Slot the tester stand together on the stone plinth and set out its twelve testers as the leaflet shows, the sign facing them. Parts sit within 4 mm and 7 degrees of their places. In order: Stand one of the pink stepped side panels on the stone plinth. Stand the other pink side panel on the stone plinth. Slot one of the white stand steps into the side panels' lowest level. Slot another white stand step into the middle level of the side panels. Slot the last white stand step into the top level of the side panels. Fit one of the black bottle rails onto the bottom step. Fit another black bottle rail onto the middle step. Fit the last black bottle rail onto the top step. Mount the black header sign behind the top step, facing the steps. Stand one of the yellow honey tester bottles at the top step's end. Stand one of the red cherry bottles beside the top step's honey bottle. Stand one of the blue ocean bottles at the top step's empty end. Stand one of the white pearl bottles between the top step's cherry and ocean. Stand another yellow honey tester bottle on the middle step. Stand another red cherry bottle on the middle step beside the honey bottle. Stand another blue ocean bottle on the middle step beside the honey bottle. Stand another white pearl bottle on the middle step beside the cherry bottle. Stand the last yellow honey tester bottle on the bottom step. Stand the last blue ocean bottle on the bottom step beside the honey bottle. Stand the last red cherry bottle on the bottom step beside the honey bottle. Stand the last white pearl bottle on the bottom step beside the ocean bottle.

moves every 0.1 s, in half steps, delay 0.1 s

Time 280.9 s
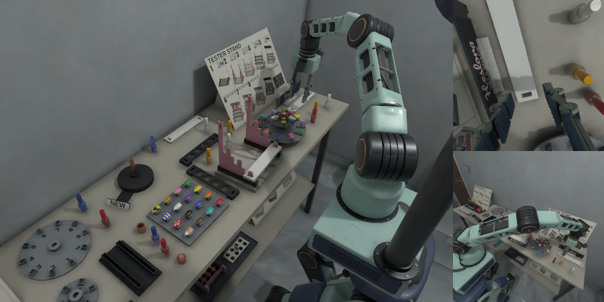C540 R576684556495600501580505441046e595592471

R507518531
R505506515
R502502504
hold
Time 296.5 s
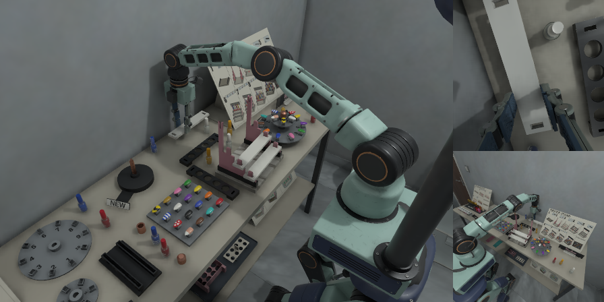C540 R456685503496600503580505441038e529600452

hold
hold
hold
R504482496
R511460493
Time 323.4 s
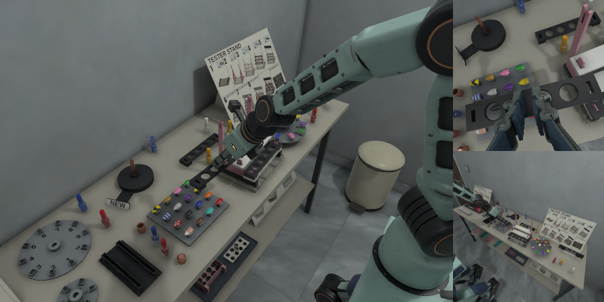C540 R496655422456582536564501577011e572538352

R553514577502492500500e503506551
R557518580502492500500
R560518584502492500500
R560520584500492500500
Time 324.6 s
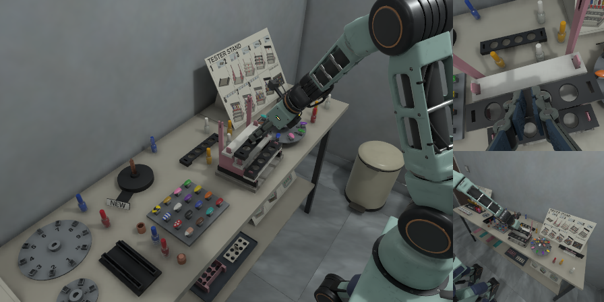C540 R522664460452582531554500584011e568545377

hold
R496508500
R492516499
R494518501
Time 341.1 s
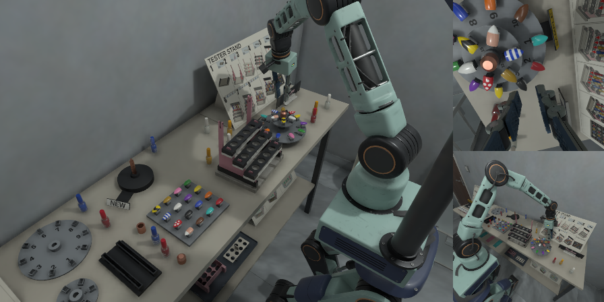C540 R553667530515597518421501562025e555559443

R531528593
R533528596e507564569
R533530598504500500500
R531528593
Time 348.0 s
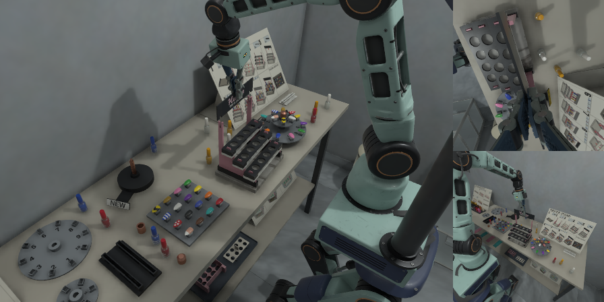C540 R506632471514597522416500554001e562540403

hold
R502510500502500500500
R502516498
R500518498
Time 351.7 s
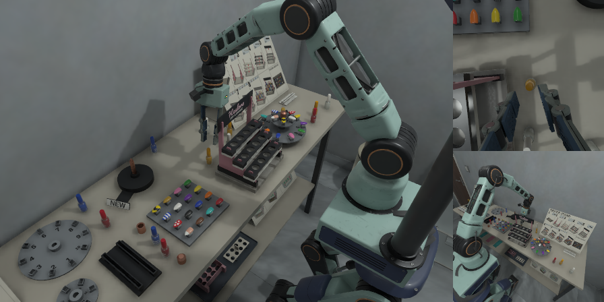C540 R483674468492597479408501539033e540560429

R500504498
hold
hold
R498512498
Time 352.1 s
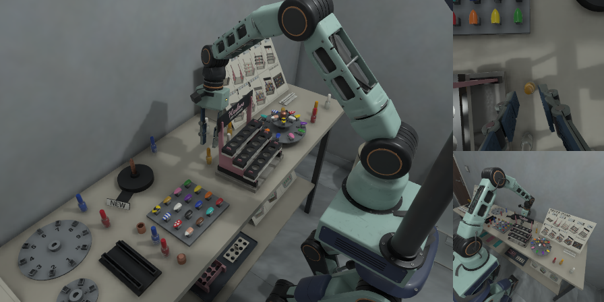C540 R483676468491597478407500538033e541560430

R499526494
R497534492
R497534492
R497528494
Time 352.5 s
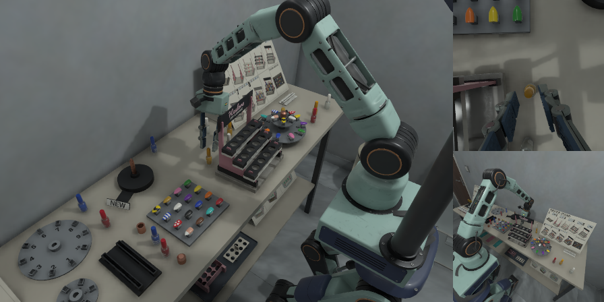C540 R483681466491597478407500538033e539563431

R498520496
hold
hold
R500500500
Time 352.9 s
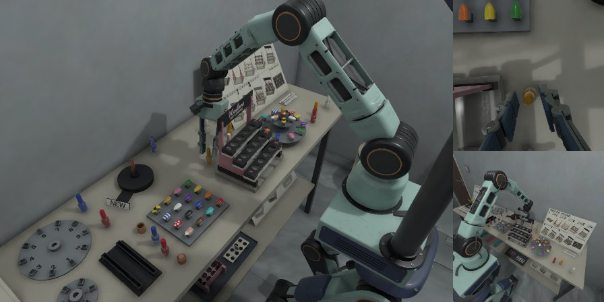C540 R482685466491597478407500538033e538564431

R500500500500502500475
hold
hold
hold
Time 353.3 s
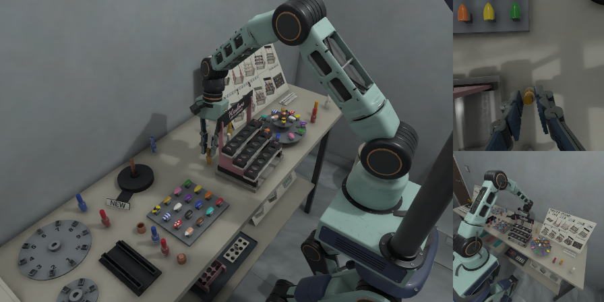C540 R482685466491597478408500539013e538563431

hold
hold
R500494500500500500495
R500482500
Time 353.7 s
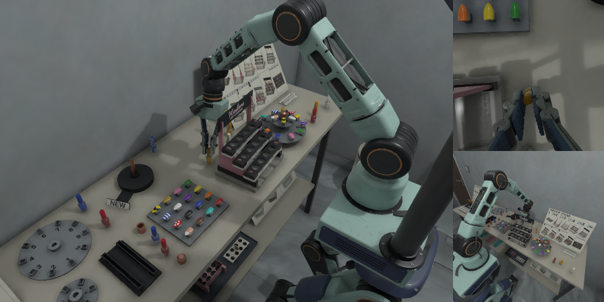C540 R482684466491597478408500539012e538563431

R500470500e504488484
R500462500
R500464498
R500470500
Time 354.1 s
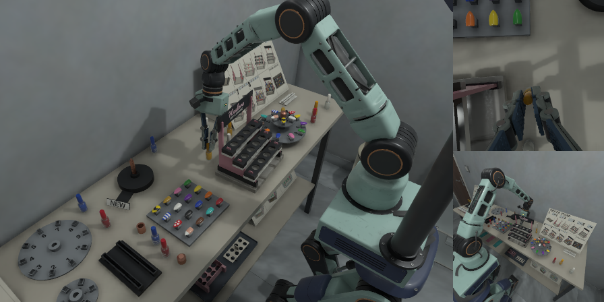C540 R482678466490597478408500539012e539561429

R500482500
hold
hold
hold
R504482502500506500500
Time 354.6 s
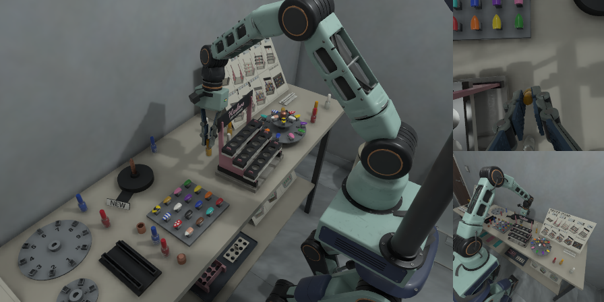C540 R482675466491597478408500539012e540559428

R508460505500514500500
R513434507500524500500
R519420510500532500500
R521412512500536500500
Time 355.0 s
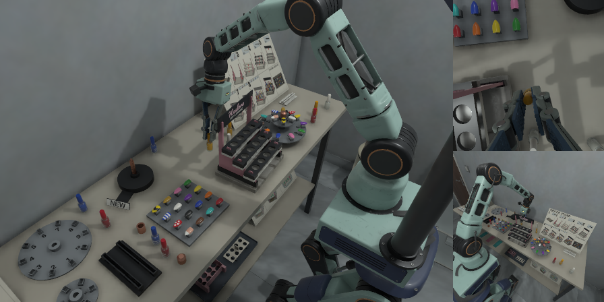C540 R485664467487597480414499551012e547553424

R523410512498536498500
R521408512498536498500
R521410512500536498500
R521410510500536500500
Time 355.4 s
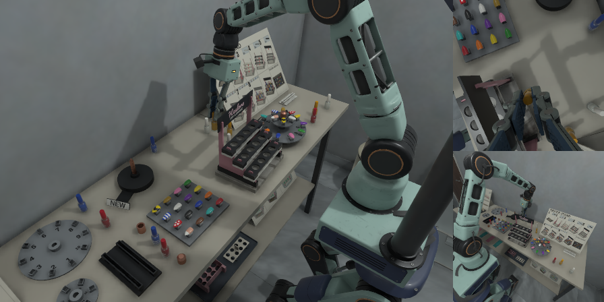C540 R489647469483597483429500570012e554547419

R523410512498536500500
R529420511498536500500
R535432507500536498500
R546450502500536500500
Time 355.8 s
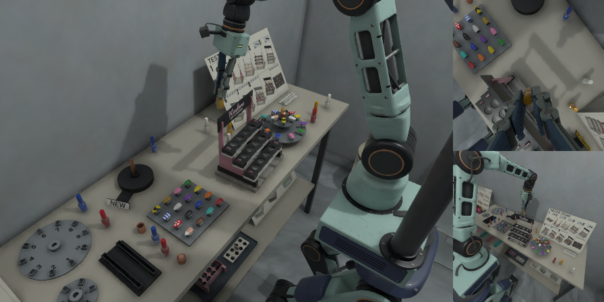C540 R495626472479597489454500589012e566541412

R558470502500536500500
R566488500498538500500
R570502501498538498500
R564516500498536498500
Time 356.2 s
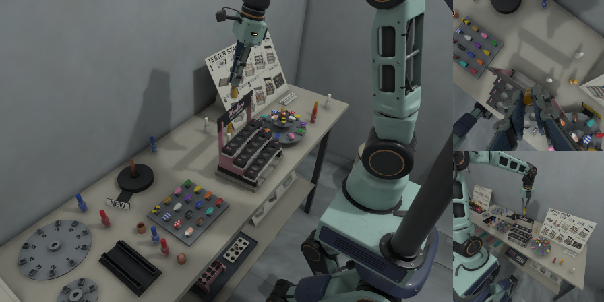C540 R508620472476597495481500598012e578536406

R552528503500536498500
R536536505500536500500
R523542508500536500500
R513550511500536498500
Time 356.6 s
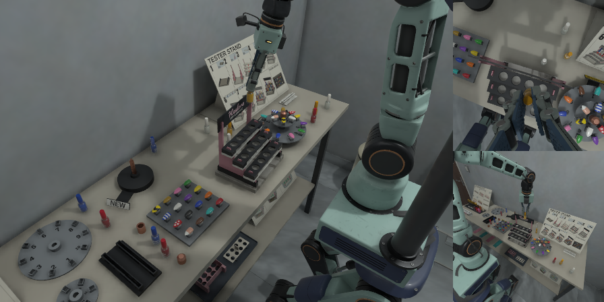C540 R518627473475597501508501600012e584535403

R505556513500536498500
R501560514500538500500
R501560514500536500500
R501556512500532500500
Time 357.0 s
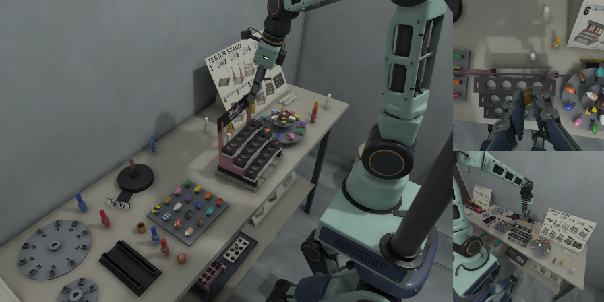C540 R519638476477597507532501595012e581536404

R501548512502528500500
R501534508502522500500
R500520504500514500500
R500510502
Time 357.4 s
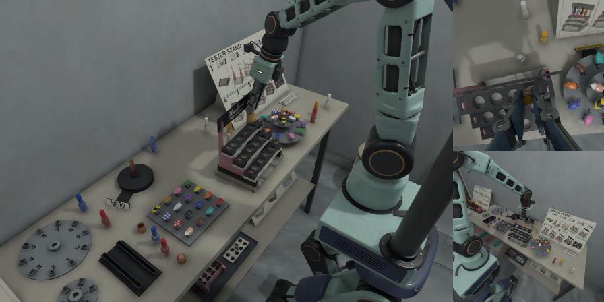C540 R520649478479597512553501585012e576537407

hold
hold
hold
R500506498502500500500
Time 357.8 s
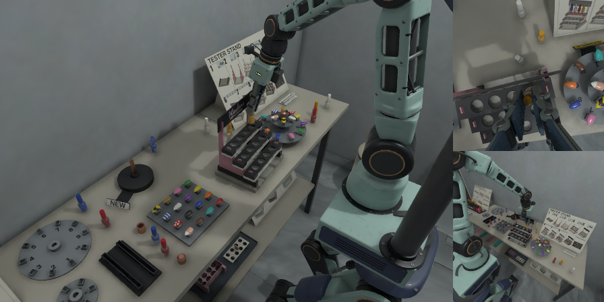C540 R520650478479597512554501584012e576537407

R502514498
R502518498
R502518500
R500516500e486502501
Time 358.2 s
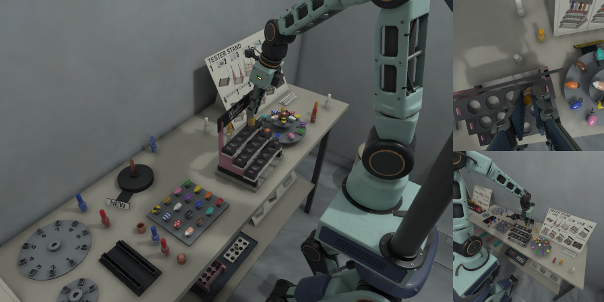C540 R520653478479597513554500584012e575537407

R500518500
R500518500
R502514500
R500506500
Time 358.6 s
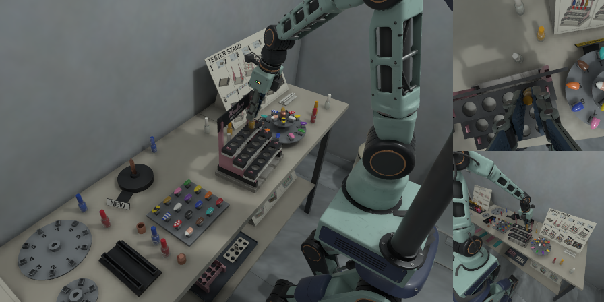C540 R520656478479597513554500584012e572538408

hold
hold
R500504500500500500510
hold
hold
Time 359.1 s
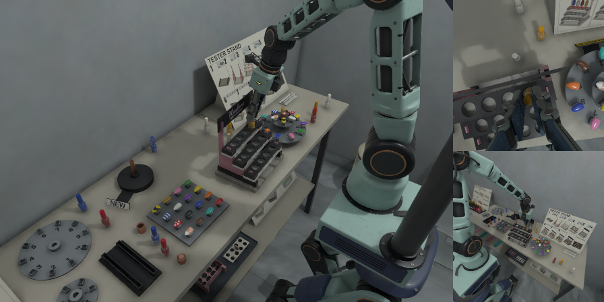C540 R520657478479597513554500584016e572538408

hold
R500488498
R504472496
R514458497
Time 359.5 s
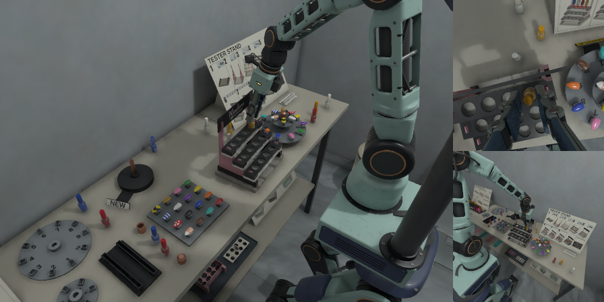C540 R520655478479597513554500584023e574537407

R524452504
R537466516
R553494533500502500500
R564518546500502500510
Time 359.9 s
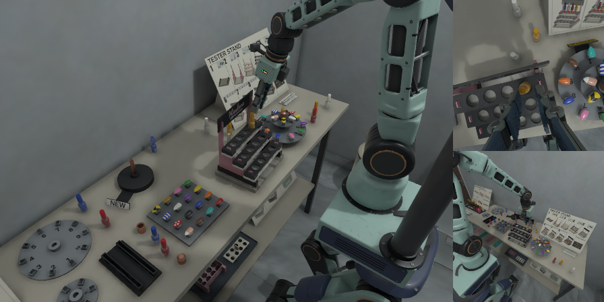C540 R527647480479597513554500584023e580536406

R571530553
R575534557500502500500
R575534557
R575532557500502500500
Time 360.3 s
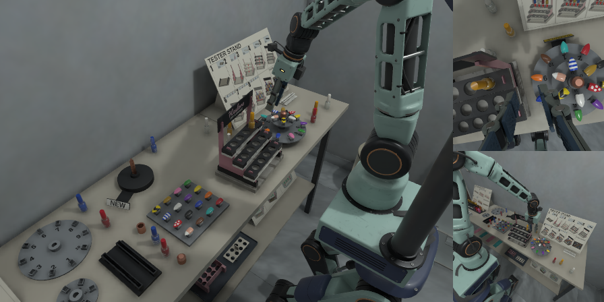C540 R542654492479597513555501584033e576538413

R577532558
R577534558502504498500
R577536558
R575536555
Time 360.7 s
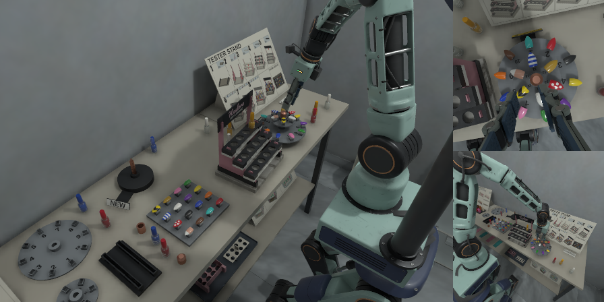C540 R559661505479597514556501583033e573542426

R575536555500504500500e496530566
R577536556e500534566
R577536554500504498500
R574534549502506498500
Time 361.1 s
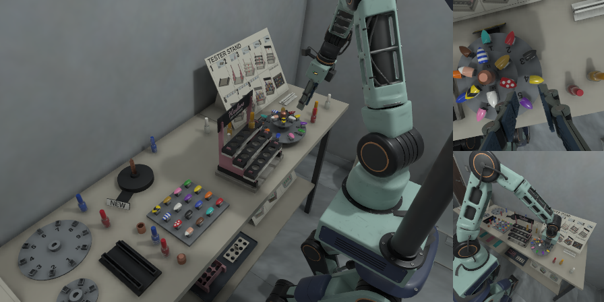C540 R575669517479597513558501581033e574550441

R564530544
R549522535
R534516523500502498500
R519510512
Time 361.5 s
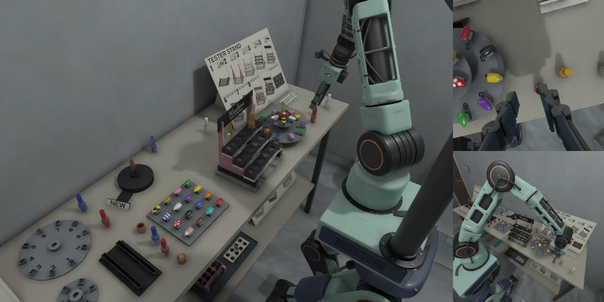C540 R588675526480597514560501580033e577556450

hold
hold
hold
hold
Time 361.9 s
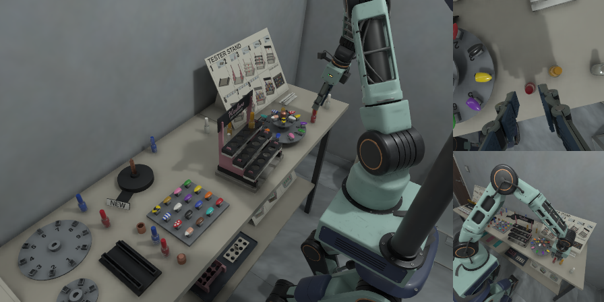C540 R590676527481597514560500580033e577556450

R498512504500502500500
R497524508502502500500
R495534508
R495534506
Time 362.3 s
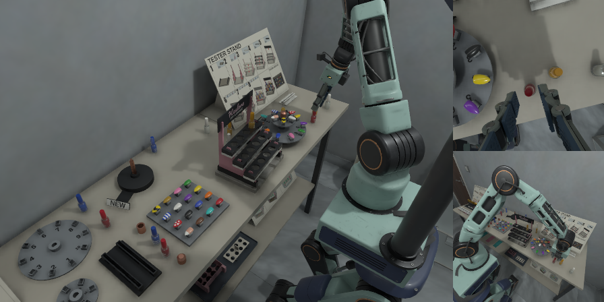C540 R589679528481597515561500579033e577558453

R494528503
R496518504
hold
R500502500
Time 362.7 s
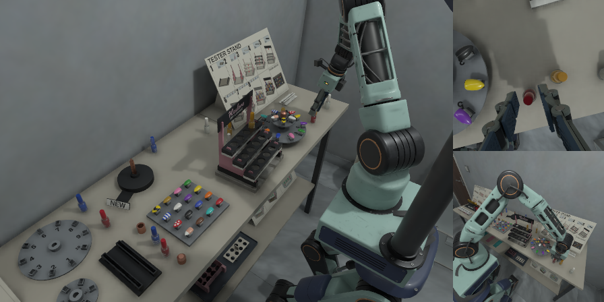C540 R588684528481597515561499579033e577560455

R500500500500500500475
hold
R500500500
hold
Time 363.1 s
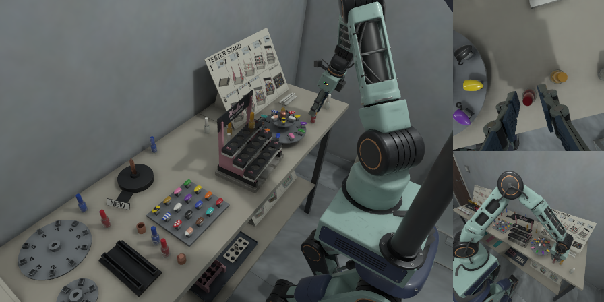C540 R588685528481597515561499579020e577560455

hold
hold
R500498500
R500488500
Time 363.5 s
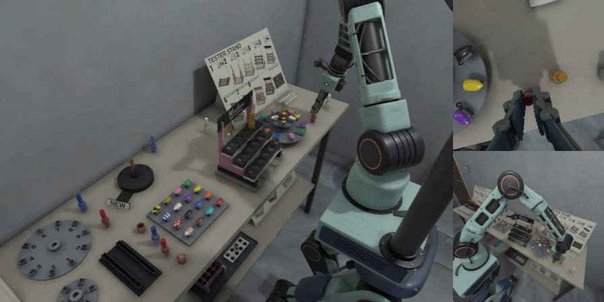C540 R588685528481597515561499579012e577560455

R500476500
R500464500
R500460500
R500466500
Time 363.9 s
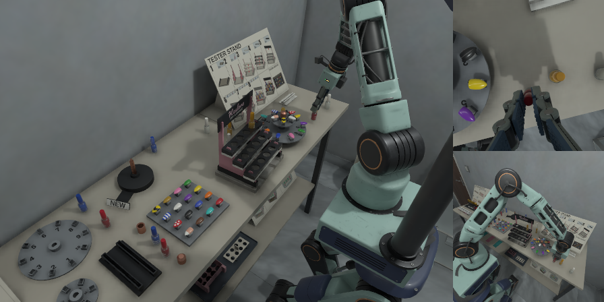C540 R588679528481597516561499579012e577557452

R500478500
R500488502
hold
R500500500
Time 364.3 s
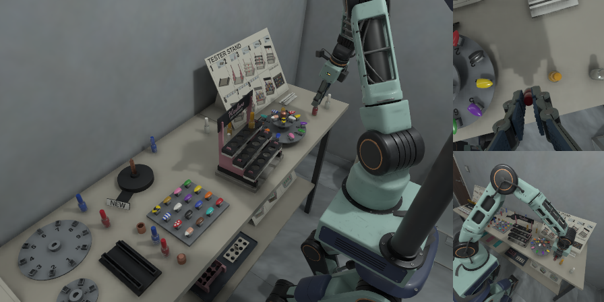C540 R588675528481597515561499579012e577556450

hold
R498498498
R491488489e489492487
R482474476
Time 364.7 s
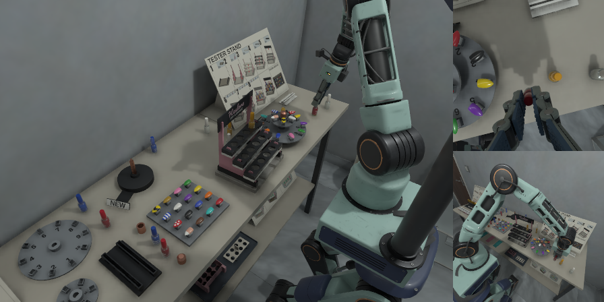C540 R588674528481597515561499579012e576555449

R468456457
R459442444
R452440437
R446442437
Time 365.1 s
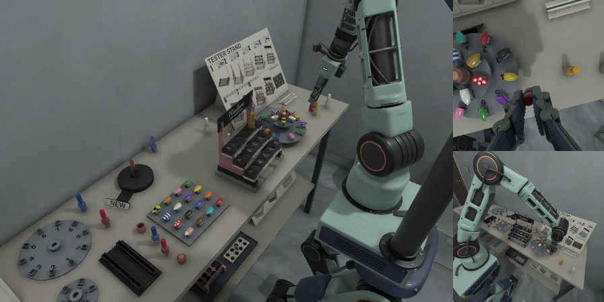C540 R579662516481597516561499579012e575546434

R442448434
R438456434498498500500
R432464433
R428472435498496500500
